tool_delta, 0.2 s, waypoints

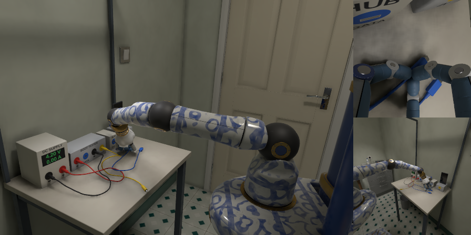R -202 558 1105, 11 84 53, 94 -26 22, 3, tips 0 -9 133, 7 4 131, -9 7 133. Base. Camera 564, 2 33 94, 100 -5 0

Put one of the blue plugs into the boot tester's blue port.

R506503489500500500497t500505497i496498498m506494495 B500500500
